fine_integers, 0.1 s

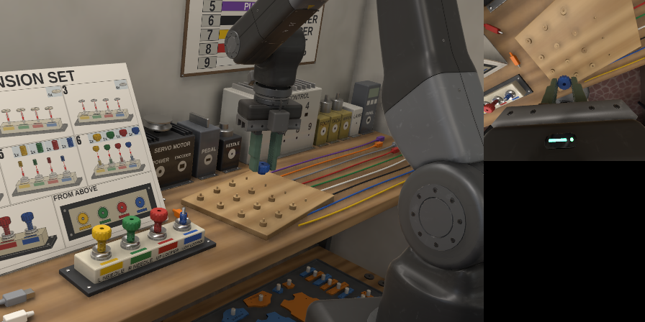R 524 91 114, 0 0 -100, 20 -98 0, 27. Base. Camera -448 431 492, 90 -28 -34, -25 -96 11
52360,9113,11414,31228,3079,-24,2684,0,0,0

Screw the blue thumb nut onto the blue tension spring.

49791,13359,11339,31080,4302,-40,1272,12,-10,0
